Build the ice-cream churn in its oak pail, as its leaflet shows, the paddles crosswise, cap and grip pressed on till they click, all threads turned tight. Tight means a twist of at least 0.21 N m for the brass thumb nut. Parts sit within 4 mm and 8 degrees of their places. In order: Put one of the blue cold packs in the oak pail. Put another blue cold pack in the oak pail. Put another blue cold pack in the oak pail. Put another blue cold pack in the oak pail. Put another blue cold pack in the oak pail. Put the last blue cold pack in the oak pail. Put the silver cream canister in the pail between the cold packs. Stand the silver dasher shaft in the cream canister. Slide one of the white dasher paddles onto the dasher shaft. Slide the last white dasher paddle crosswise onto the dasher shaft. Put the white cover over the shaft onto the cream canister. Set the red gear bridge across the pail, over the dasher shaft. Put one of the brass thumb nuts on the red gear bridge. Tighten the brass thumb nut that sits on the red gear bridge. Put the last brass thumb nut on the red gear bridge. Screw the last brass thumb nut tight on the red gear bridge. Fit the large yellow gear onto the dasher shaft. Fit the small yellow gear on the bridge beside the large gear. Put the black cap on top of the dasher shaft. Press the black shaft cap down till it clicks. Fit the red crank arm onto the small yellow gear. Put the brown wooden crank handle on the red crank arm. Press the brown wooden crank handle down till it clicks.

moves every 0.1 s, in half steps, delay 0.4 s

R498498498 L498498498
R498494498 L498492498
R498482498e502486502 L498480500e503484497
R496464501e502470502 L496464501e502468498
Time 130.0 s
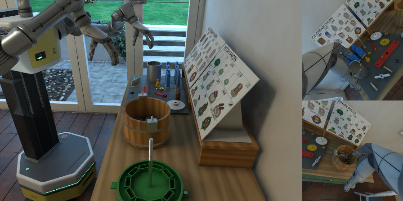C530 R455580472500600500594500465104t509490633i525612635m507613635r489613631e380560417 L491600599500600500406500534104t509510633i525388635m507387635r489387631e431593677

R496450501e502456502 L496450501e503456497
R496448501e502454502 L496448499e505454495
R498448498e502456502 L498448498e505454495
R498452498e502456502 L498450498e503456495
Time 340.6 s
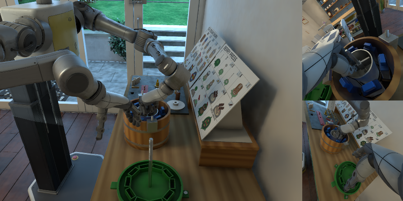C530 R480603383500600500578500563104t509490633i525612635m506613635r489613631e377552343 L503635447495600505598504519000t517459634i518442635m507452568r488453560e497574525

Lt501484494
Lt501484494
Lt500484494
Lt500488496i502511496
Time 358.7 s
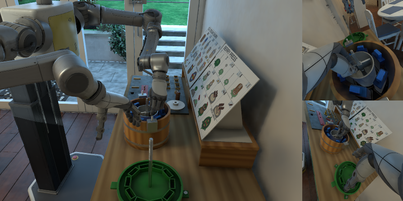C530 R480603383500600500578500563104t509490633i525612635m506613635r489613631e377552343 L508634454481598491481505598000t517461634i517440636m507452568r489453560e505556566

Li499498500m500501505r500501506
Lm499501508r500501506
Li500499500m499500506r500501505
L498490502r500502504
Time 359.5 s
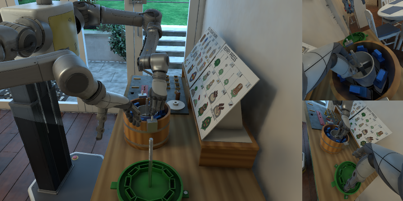C530 R480603383500600500578500563104t509490633i525612635m506613635r489613631e377552343 L508634454481598491481505598004t516464634i517435635m507453577r489456569e505556566

L502398512500502500500t498510500i499489500e494416512
L509424524t498511500i500489500e491440520
L524462545502504502500i500492500e493474528
L535504565502508504500e492504544
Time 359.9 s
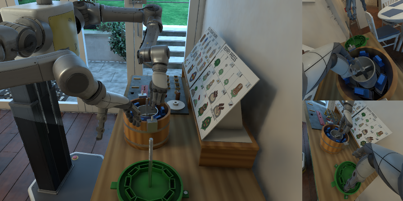C530 R480603383500600500578500563104t509490633i525612635m506613635r489613631e377552343 L508622454481598491481505598007t516466634i517433635m507453580r489457571e506547567

L547538586502510504500
L554558600502510504500
L558568604502510504500
L558570606502510504500
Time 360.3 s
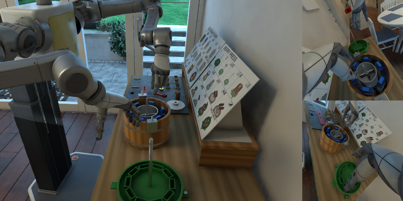C530 R480603382500600500578500563104t509490633i525612635m506613635r489613631e377552343 L511606458481598492482505598025t514478635i517420635m507453580r489457571e504534572

L558568606504512502500e487560537
L560568608504512502500e487554528
L560568606504512502500e487556520
L556568602504510502500e492556508
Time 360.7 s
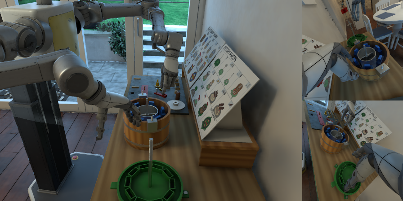C530 R480603383500600500578500563104t509490633i525612635m506613635r489613631e377552343 L522617478477597494489504599028t514479635i516419635m507453580r489457571e502544585

L548562590504510502500e496550496
L539554572502508502500e498542488
L522550545e503534482
L509542520e503528484
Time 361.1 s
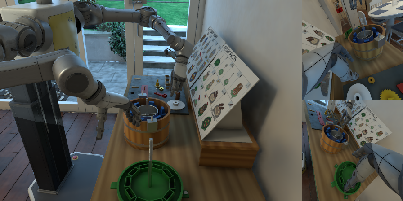C530 R480603383500600500578500563104t509490633i525612635m506613635r489613631e377552343 L534631500474597497497502600028t514480635i516419635m507453580r489457571e498556592

L502524506
hold
hold
hold
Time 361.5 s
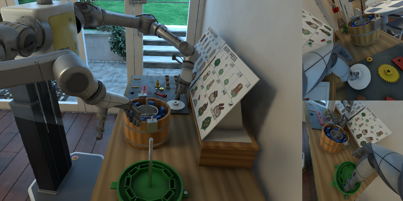C530 R480603383500600500578500563104t509490633i525612635m506613635r489613631e377552343 L542643514472596499502501600028t514480635i516419635m507453580r489457571e497565592

L498516502
L498534502
L498536502
L498528502
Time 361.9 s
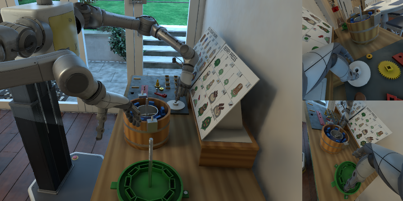C530 R480603383500600500578500563104t509490633i525612635m506613635r489613631e377552343 L543647516472596500502501600028t514480635i516419635m507453580r489457571e497567591

L498522502
L498520502
hold
L498506504502500500500
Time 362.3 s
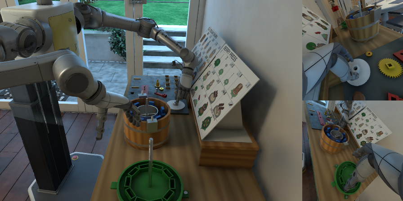C530 R480603383500600500578500563104t509490633i525612635m506613635r489613631e377552343 L543653516472596500502500600028t514480635i516419635m507453580r489457571e497570589

L500504504
Lt501496500i500502500
Lt501493500i500505500
Lt501493500
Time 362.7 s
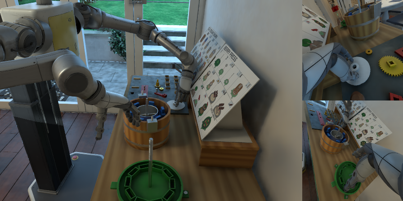C530 R480603383500600500578500563104t509490633i525612635m506613635r489613631e377552343 L543656515473596500502501600028t514480635i516419635m507453580r489457571e497573589

Lt501494500i500505500
Lt501495500i500505500
Lt501495500i500505500
Lt500500499i500505500
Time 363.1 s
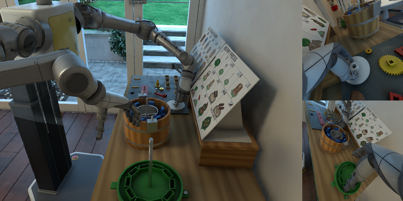C530 R480603383500600500578500563104t509490633i525612635m506613635r489613631e377552343 L543656516474597501503500600024t514477635i517420635m507453580r489457571e497573589

Lt500495499i500505499
Lt501487496i501512496m500500497r500500497
Lt502478494i502519494
Lt502477493i503520494m500500496r500500497
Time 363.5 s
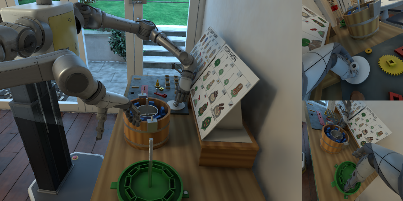C530 R480603383500600500578500563104t509490633i525612635m506613635r489613631e377552343 L543656516474597501503500600016t515471635i517426636m507453580r489457571e497573589

Lt502478493m500500497r500500497
Lt501479493i503520494m500500497r500500497
Lt502480494m500500497r500500497
Lt502480494m500500497r500500497
Lt501480494m500500497r500499497
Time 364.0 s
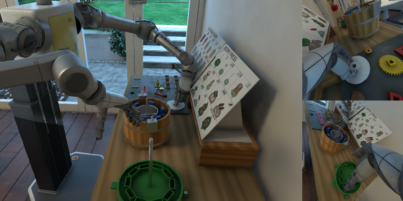C530 R480603383500600500578500563104t509490633i525612635m506613635r489613631e377552343 L543657516474597501503500600013t515469634i516428635m507453577r489457569e497573589

Lt501480494m500500497r500499497e496526492
Lt501480494m500500497e486550495
Lt501480494m500500497r500499498e480564495
L500500502t501480494m500499498e480566489
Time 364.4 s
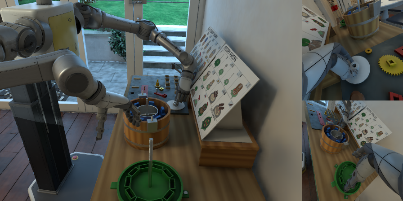C530 R480603383500600500578500563104t509490633i525612635m506613635r489613631e377552343 L543657516474597501503500600013t515469634i516428635m507453573r489457565e497573589

Lt501480494m500499498r500499499e479566483
Lt501480494r500498499e479566477
Lt501480494e477564473
Lt501480494e479562465
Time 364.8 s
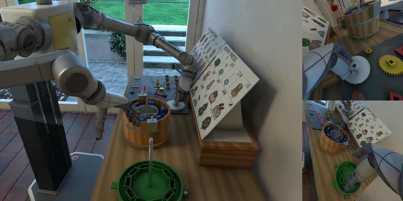C530 R480603383500600500578500563104t509490633i525612635m506613635r489613631e377552343 L543657516474597501503500600013t515469634i516428635m507453569r489455562e494580590

Lt501480494e485544467
Lt501480494
Lt500480494
Lt500480494
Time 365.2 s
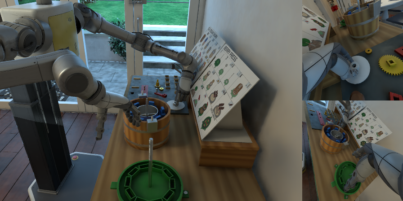C530 R480603383500600500578500563104t509490633i525612635m506613635r489613631e377552343 L543657516474597500503500600013t515469634i516428635m507452567r489453560e488594588

Lt500480494
L500496502t500480494
L500474500t500480494
L496446494t500480494
L481424473500500502500t500480494
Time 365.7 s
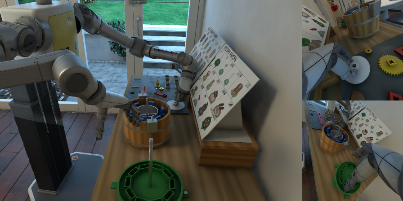C530 R480603383500600500578500563104t509490633i525612635m506613635r489613631e377552343 L543657516474597501503500600013t515469634i516428635m507452567r489453560e486600585

L464418451t499486496i503515496
L451412430t499484495i503517495
L445406420500502500500t499482494i503519494
L443404414t499479494i503521494
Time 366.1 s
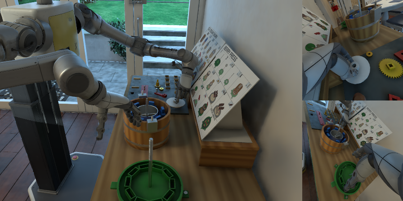C530 R481603383500600500578500563104t509490633i525612635m506613635r489613631e377552343 L543650514473596501502500600013t515469634i516428635m507452567r489453560e486598586

L443406414t499479494
L441406414t499479494
L441404416498502500500t499479493
L441404416t499479493
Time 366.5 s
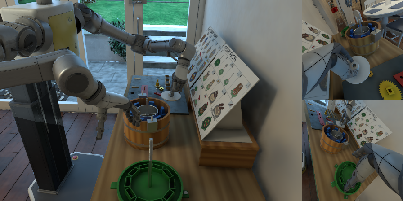C530 R480603383500600500578500563104t509490633i525612635m506613635r489613631e377552343 L533631499474597502503499600013t515469634i516428635m507452567r489453560e488595586

L441404416t499479493i503520493
L443406416t499480493
L443408418t499480493
L449424426t499479494
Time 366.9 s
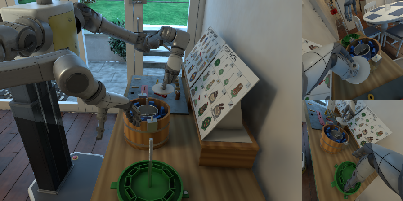C530 R480603383500600500578500563104t509490633i525612635m506613635r489613631e377552343 L521612481474597502504499600013t515469634i517428635m507452567r489453560e494590578

L456442438498502500500t499479494
L466480455t499479494
L475518469t499478493
L487558483t499478493
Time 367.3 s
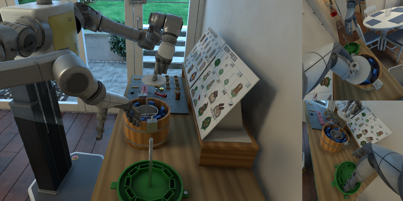C530 R480603383500600500578500563104t509490633i525612635m506613635r489613631e377552343 L509593463474597502504499600013t515470634i517429635m507452567r489453560e500581565

L494582496t499478493
L496580502t499484495i502514496
L498560502t499483495i502515496
L498532502t499481494i502517495
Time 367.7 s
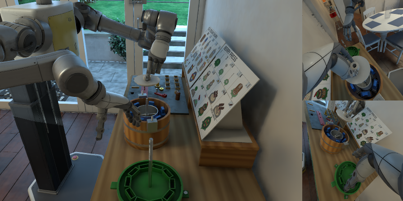C530 R480603383500600500578500563104t509490633i525612635m506613635r489613631e377552343 L503591453474597502505500600013t515470634i517429635m507452567r489453560e501579555

Lt498487497i501512497
Lt498491498i501508498
Lt498491498
L500498504t498490498
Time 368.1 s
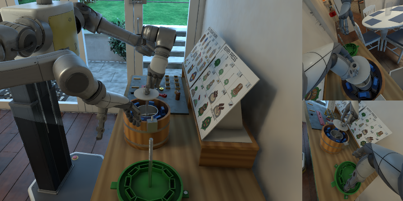C530 R480603383500600500578500563104t509490633i525612635m506613635r489613631e377552343 L503607453474597501505500600014t515470634i517428635m507452567r489453560e498588556

L502504506t498490497
L504510506t498490497
L502516506t498490497
L500520504t498490498
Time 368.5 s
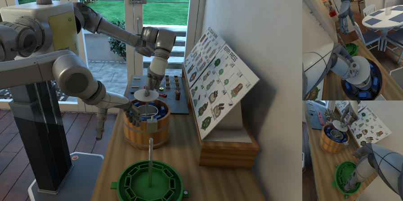C530 R480603383500600500578500563104t509490633i525612635m506613635r489613631e377552343 L503607453474597501505500600015t515470634i517428635m507452567r489453560e497589557

L498524502t498490498
L498526502t498490498
L498534502t498490498
L498544502t498490498
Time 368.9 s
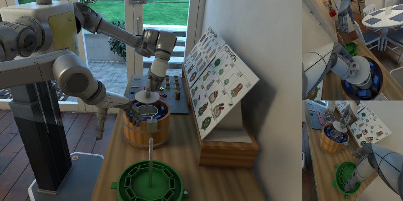C530 R480603383500600500578500563104t509490633i525612635m506613635r489613631e377552343 L504609453474597501505500600014t515470634i517428635m507452567r489453560e497590557

L498548502t498490498
L498544502t498490497
L498532502t498490497
L498524502t498490497
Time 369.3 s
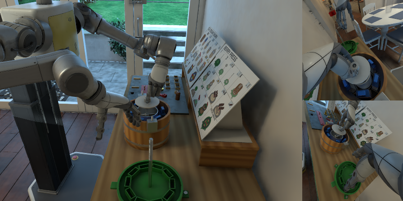C530 R480603383500600500578500563104t509490633i525612635m506613635r489613631e377552343 L504617453474597501505500600014t515470634i517428635m507452567r489453560e495593558

L498512502t498490498
Lt498490498
Lt498490498i501509498
Lt498490498
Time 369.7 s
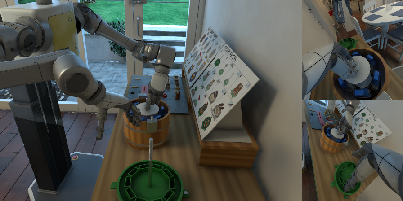C530 R480603383500600500578500563104t509490633i525612635m506613635r489613631e377552343 L504625453474597501505500600014t515470634i517427635m507452567r489453560e493597558

Lt499492498i501507498
Lt499497499i500503499
Lt500501500i500499500
hold
Lt500501500
Lt500501500i500499500
Lt499503500i500497500
Lt499507500i500494500m500501503r500501503
